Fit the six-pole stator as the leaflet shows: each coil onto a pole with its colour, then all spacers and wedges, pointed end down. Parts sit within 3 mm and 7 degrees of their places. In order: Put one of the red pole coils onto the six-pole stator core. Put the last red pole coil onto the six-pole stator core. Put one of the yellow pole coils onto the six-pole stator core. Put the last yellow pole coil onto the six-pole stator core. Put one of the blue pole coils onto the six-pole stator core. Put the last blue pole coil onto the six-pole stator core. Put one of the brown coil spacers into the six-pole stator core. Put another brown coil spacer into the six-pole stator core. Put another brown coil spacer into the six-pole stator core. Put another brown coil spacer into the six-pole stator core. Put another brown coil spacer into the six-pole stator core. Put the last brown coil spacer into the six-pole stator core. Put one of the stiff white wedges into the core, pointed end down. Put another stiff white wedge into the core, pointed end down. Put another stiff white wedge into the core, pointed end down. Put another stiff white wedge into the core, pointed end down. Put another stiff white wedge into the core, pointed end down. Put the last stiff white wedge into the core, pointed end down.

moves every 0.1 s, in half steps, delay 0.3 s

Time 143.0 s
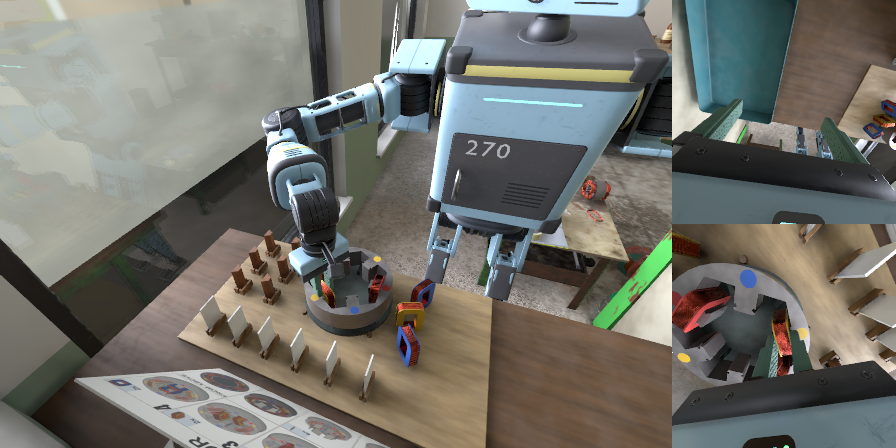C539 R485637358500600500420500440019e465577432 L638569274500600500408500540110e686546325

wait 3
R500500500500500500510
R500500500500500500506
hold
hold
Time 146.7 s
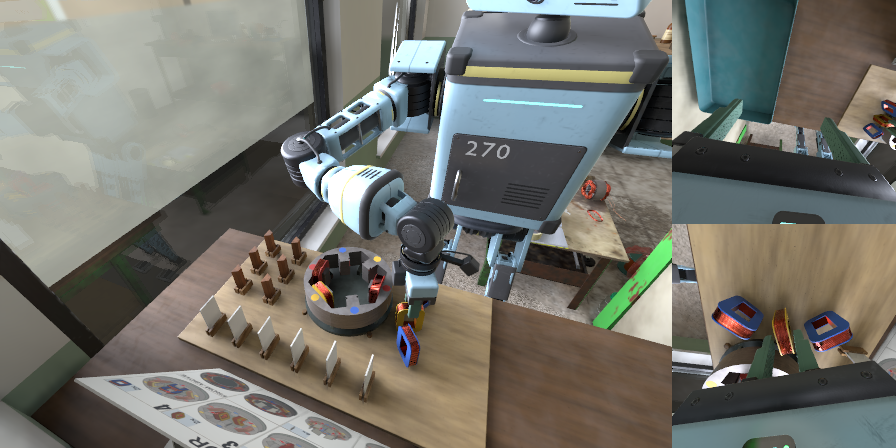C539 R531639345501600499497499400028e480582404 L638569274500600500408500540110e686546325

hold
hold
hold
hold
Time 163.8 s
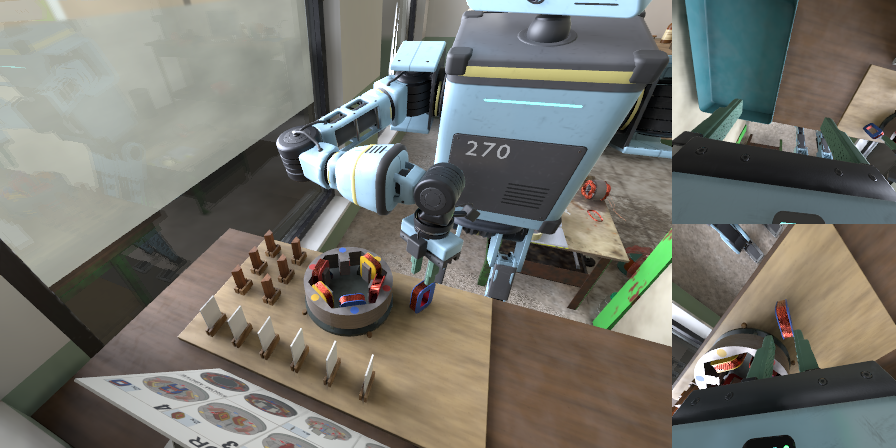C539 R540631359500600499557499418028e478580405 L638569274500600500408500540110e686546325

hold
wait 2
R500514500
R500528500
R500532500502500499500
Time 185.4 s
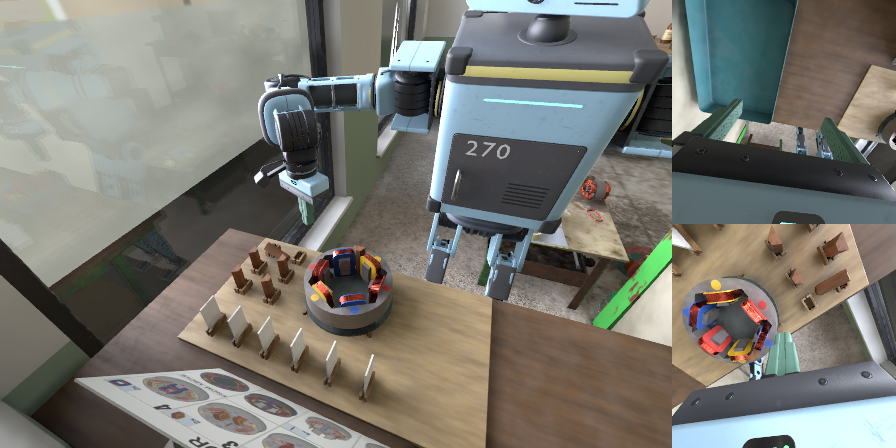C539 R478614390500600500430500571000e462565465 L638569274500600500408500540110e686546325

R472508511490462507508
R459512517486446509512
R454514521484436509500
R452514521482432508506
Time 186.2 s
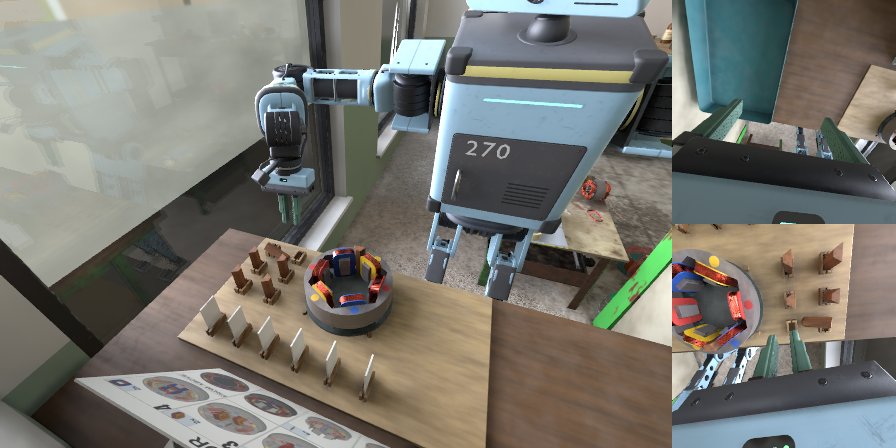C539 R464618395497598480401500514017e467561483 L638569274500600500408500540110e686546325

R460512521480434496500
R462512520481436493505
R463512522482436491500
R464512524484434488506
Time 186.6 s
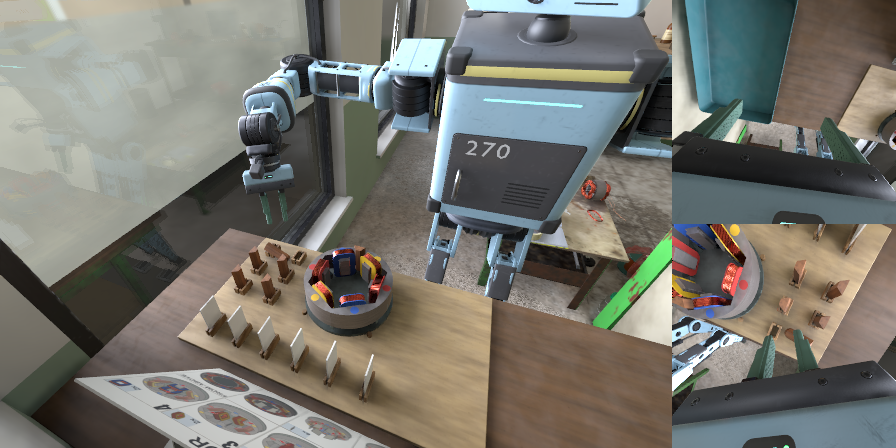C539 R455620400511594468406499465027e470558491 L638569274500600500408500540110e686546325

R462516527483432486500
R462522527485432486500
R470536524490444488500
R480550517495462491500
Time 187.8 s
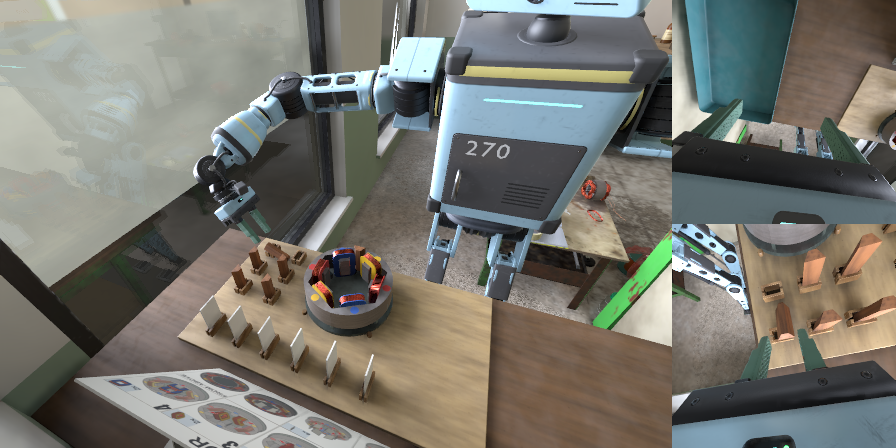C539 R442642409550583476459498409038e464568474 L638569274500600500408500540110e686546325

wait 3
R501510497
R507522496
R511528494
R511528494
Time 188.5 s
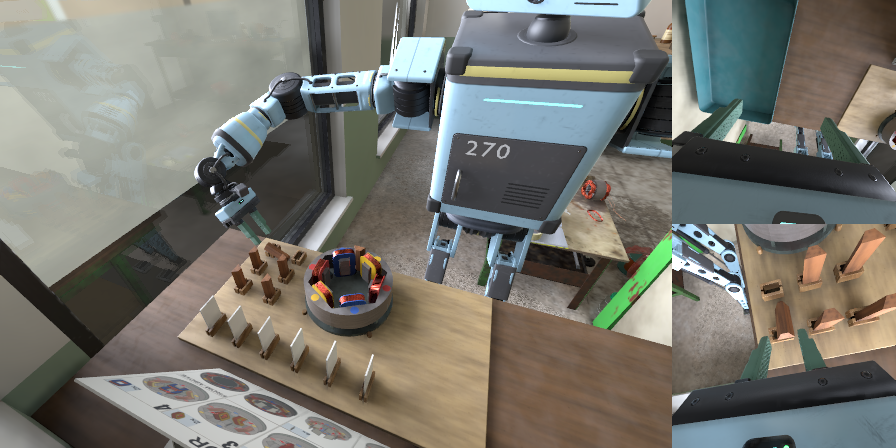C539 R442642409550583475459498409038e464568474 L638569274500600500408500540110e686546325

R509524495
R510518497
R506512498
hold
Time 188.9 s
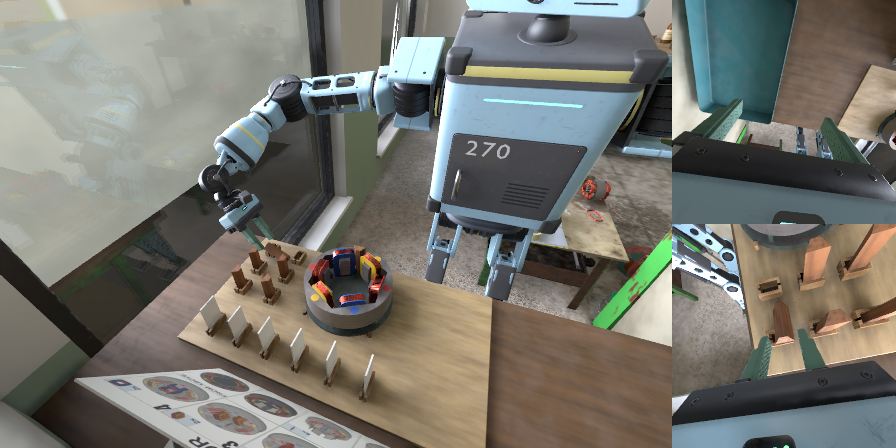C539 R444648408550583476459498409038e464570473 L638569274500600500408500540110e686546325

hold
R500498500502500499462
hold
R499500498500500500500
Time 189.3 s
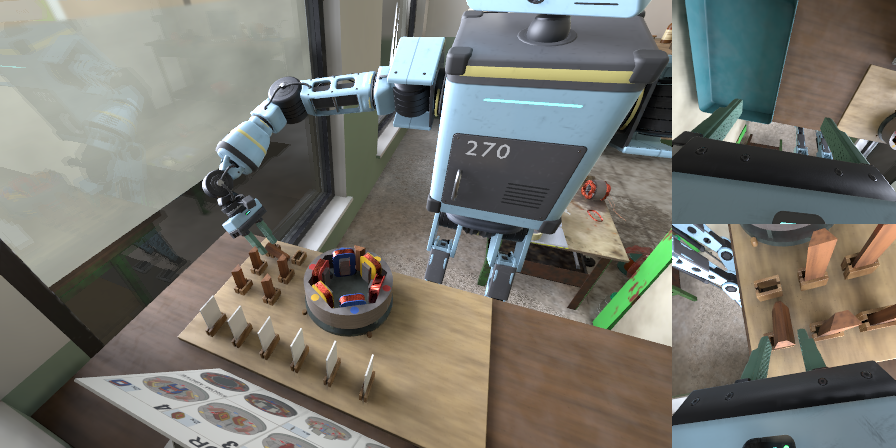C539 R445650408550583476459498409038e464570472 L638569274500600500408500540110e686546325

R500500500
hold
hold
hold
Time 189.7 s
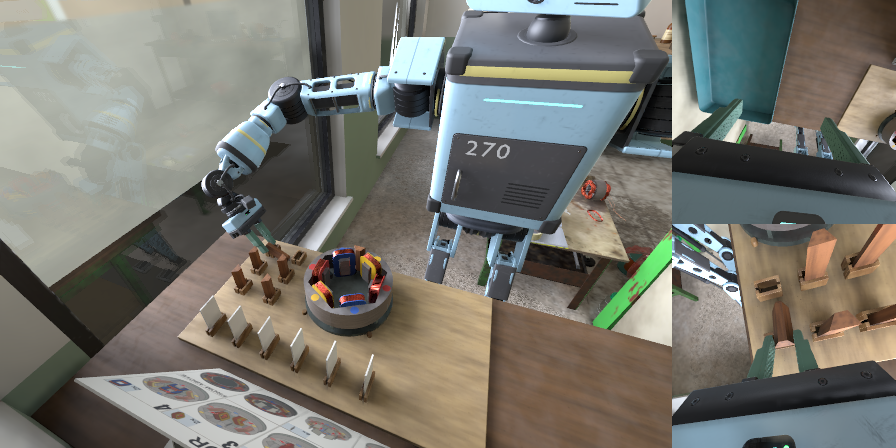C539 R445650407550583476459498409027e464570472 L638569274500600500408500540110e686546325

R500484500
R500464500
R500440500
R500424500
R500414500
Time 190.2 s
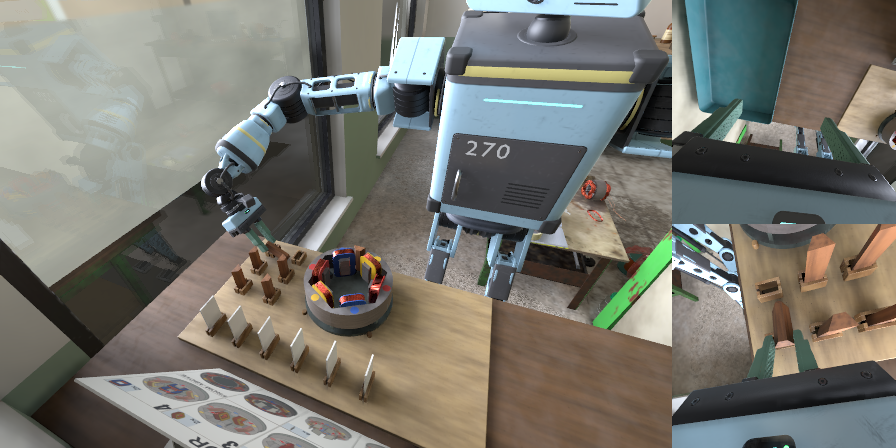C539 R445646407550583476459498409027e464569474 L638569274500600500408500540110e686546325

R501414497500500500500
R505418494501496502500
R511424488502488506500
R525444473507474517500
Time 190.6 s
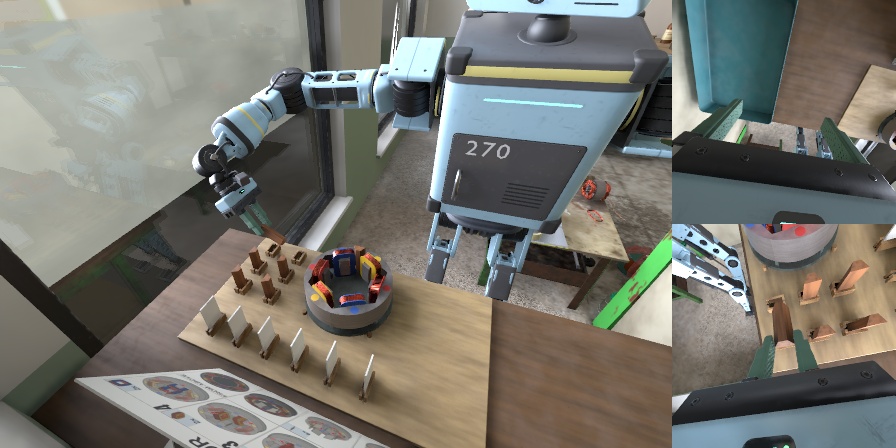C539 R445629408550583476459498409027e465564479 L638569274500600500408500540110e686546325

R540466456508460527500
R551484442508450533500
R553494437506446538500
R555498434500444540500
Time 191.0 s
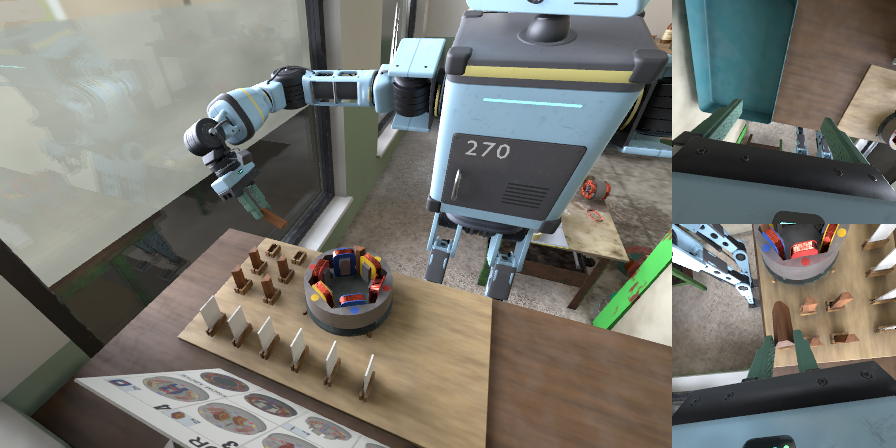C539 R450616402543590488476498403027e464564476 L638569274500600500408500540110e686546325

R553496431496444539500
R553494431493444538500e493506437
R555494428489444539500e495502439
R554494426484444536500
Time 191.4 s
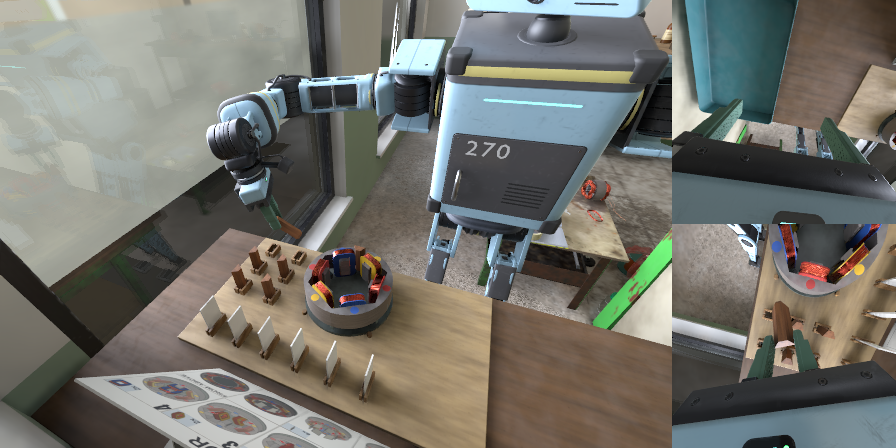C539 R462615388517599502518499402027e462567464 L638569274500600500408500540110e686546325

R555494424481444533500
R557492423477444533500
R557492423474444529500
R557492423471446526500
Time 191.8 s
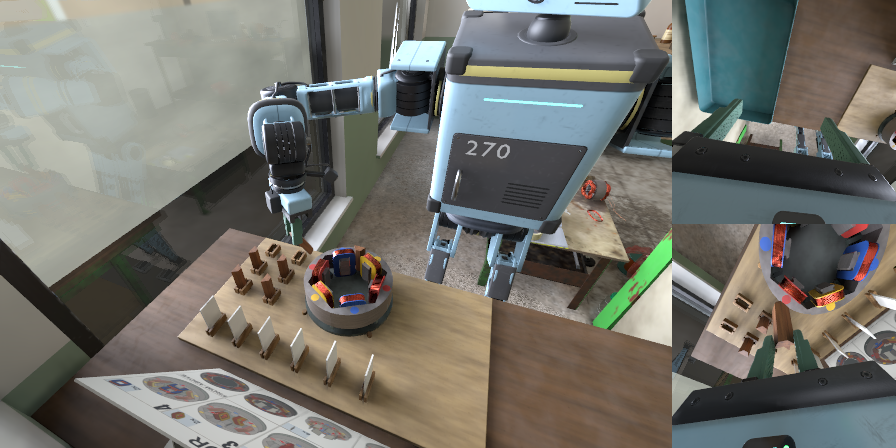C539 R474614372489599492557500418027e461568451 L638569274500600500408500540110e686546325

R556494426469450522500
R548506439474458517500
R536520455480468510500
R520526477489482504500
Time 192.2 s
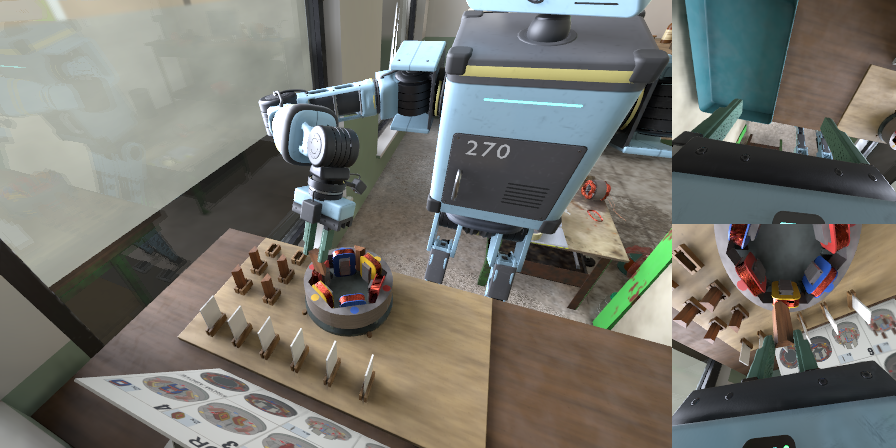C539 R486612356477591465584500446027e462571442 L638569274500600500408500540110e686546325

R508526491
R502516499498498501500
hold
hold
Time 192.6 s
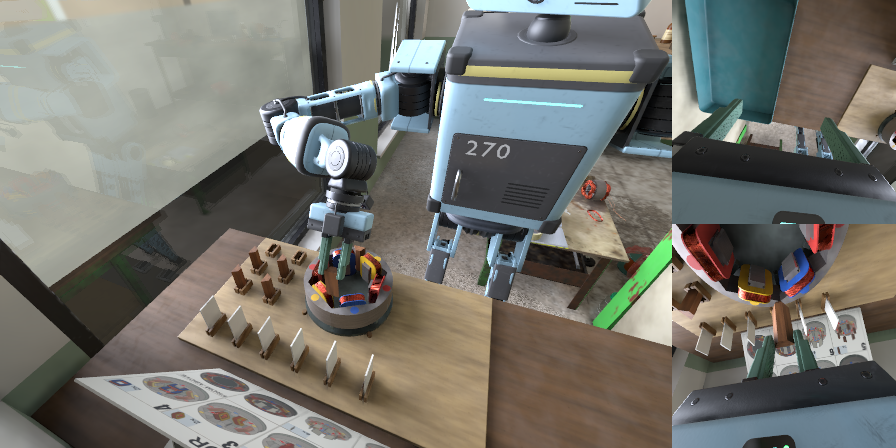C539 R491617349480586453592500460027e463574441 L638569274500600500408500540110e686546325

hold
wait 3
R498510501
R498524501
R498536501
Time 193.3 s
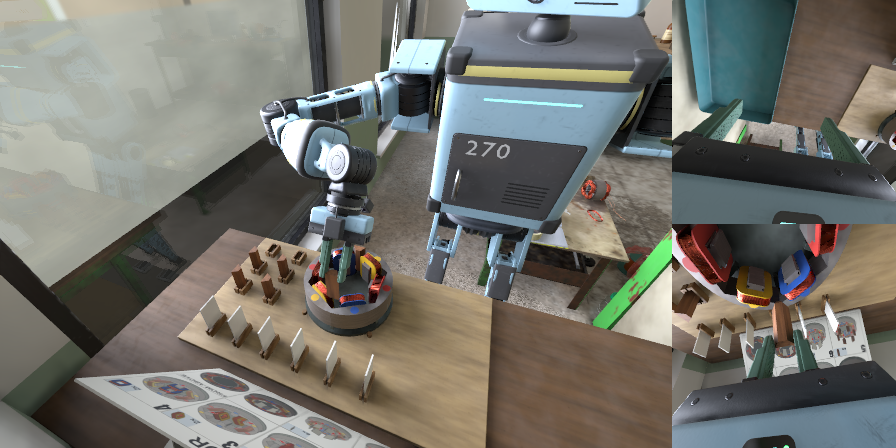C539 R491618349479586453592500460027e463574441 L638569274500600500408500540110e686546325

R499542498
R500544500
R502542499
R500536500
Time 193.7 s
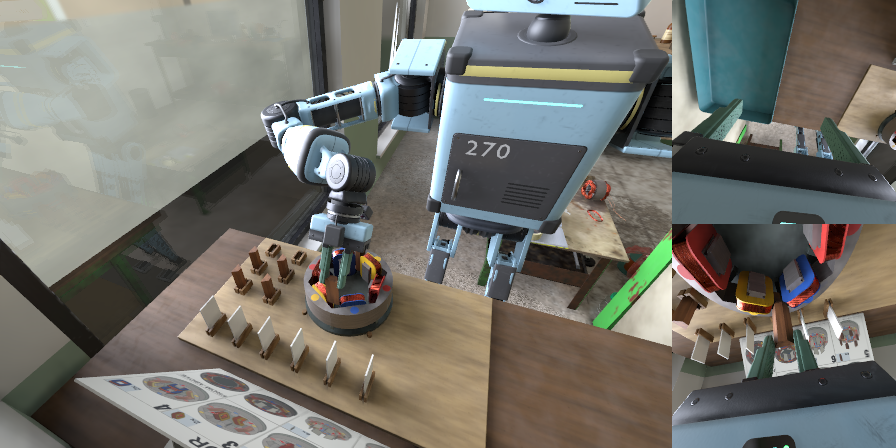C539 R491625349479586453592500460027e463577441 L638569274500600500408500540110e686546325

R500528500e501502497
R501514502
R500502500
R500500500502500499500
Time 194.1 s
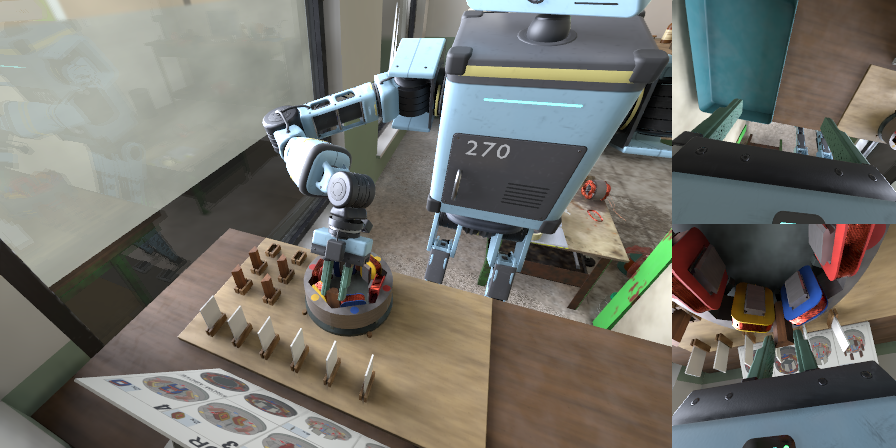C539 R491633349479586453592500460027e463579441 L638569274500600500408500540110e686546325

hold
R500500500
hold
hold
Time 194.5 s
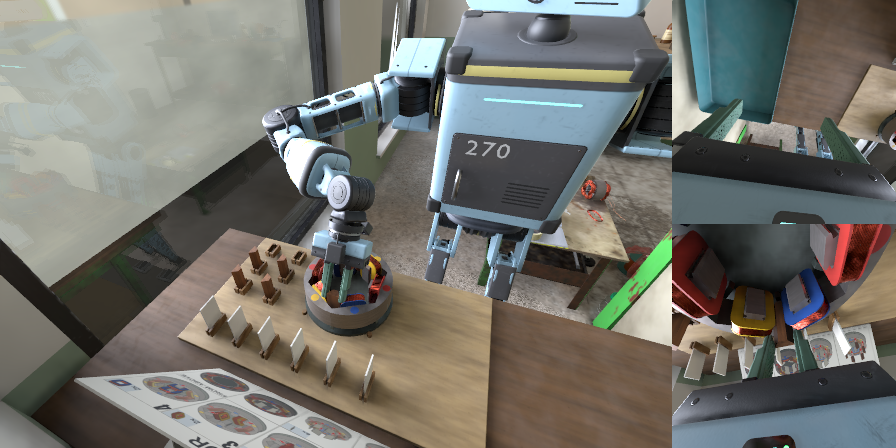C539 R491633349480586454592500460027e463579441 L638569274500600500408500540110e686546325

R500500500500500500510
R500500500500500500507
hold
hold
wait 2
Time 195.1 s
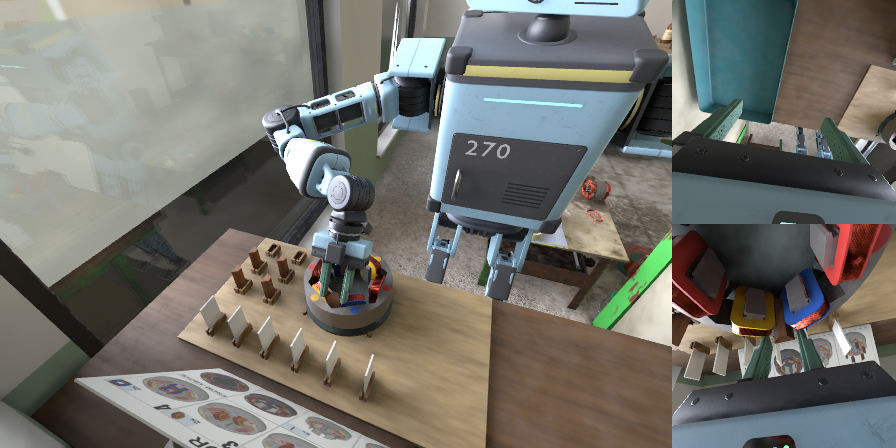C539 R491633349480586454592500460034e463579441 L638569274500600500408500540110e686546325

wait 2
R498482501
R494466502502500499497
R482462508506500498500
R464470518513500494500
R439486532522500489500
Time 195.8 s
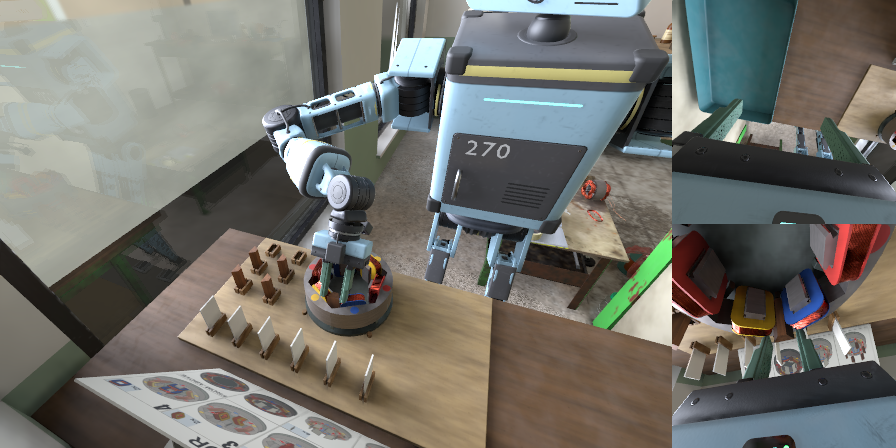C539 R491630349480586454592500460034e463577441 L638569274500600500408500540110e686546325

R417498541529500486496
R408504546533500485500
R406504549533500485497
R408504548531500486500
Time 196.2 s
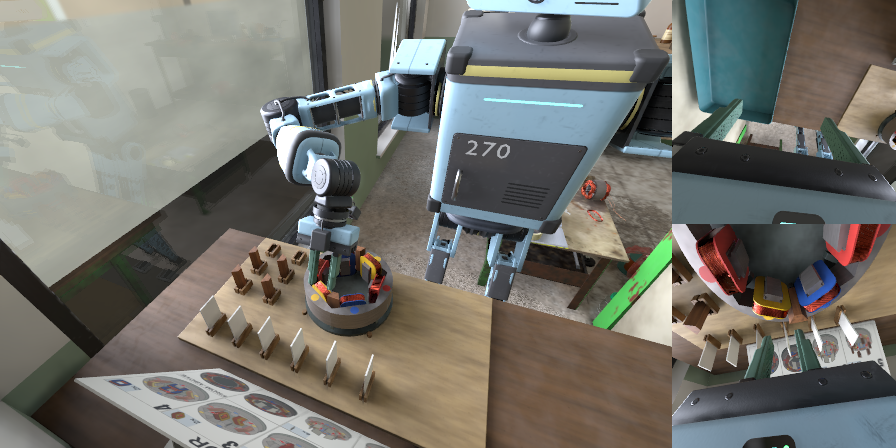C539 R481626354485592464592500461027e462573447 L638569274500600500408500540110e686546325

R415506544530500488500
R431518534526500490500
R451530524518500492500
R473534515510502497500
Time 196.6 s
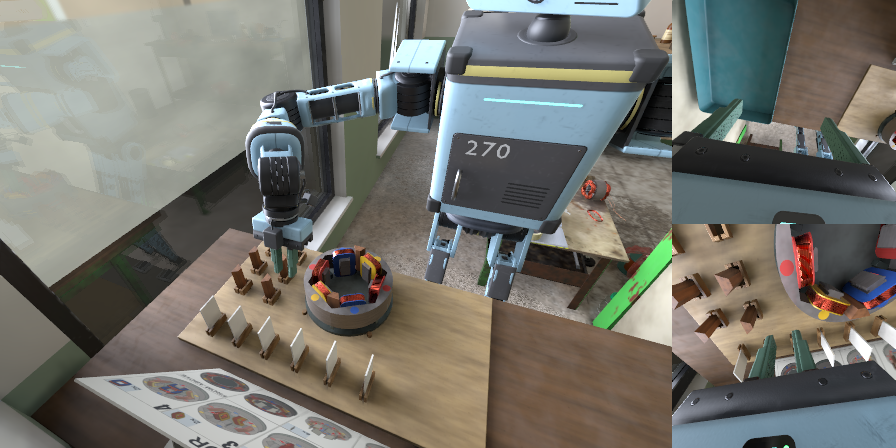C539 R461627365495599487592499461024e461571448 L638569274500600500408500540110e686546325

R489530506504502501500
R498518501
hold
hold
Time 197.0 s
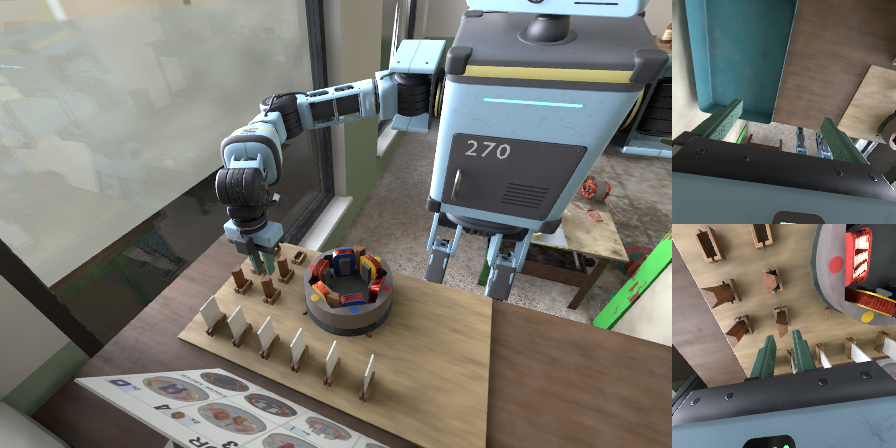C539 R452633369500600499592499460024e462573446 L638569274500600500408500540110e686546325

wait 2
R502508499
R502516499
R502524499500498500500
R500526500
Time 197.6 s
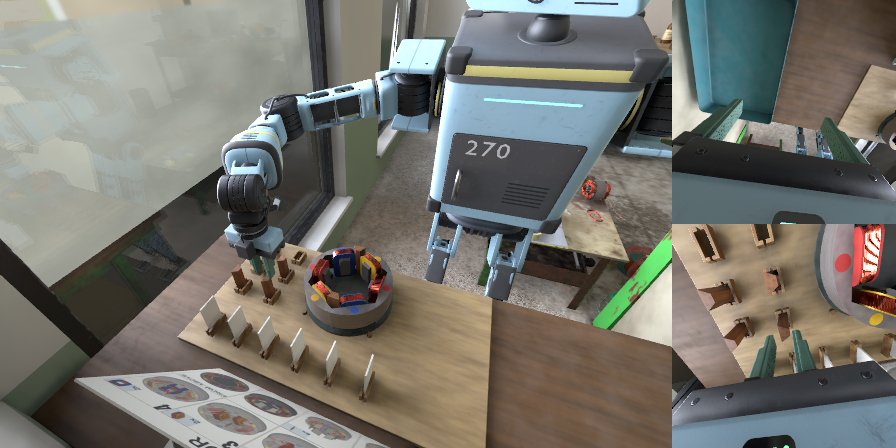C539 R452634369500600499592500460024e462573446 L638569274500600500408500540110e686546325

R501524502
R500516500
R499508498
hold
